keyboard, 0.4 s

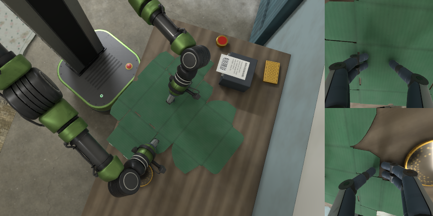R -49 911 25, 15 97 19, -51 24 -83, 12, tips 0 -16 146, 12 14 146, -12 13 146. L 54 910 250, 1 100 -1, -65 0 -76, 46, tips 0 32 145, 12 -32 146, -12 -32 146. Base. Camera 929, -1 98 21, 100 1 0

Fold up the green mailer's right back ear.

R> d6 r3 w7 q1 z5 middle 0 1 0 L> middle 0 1 0
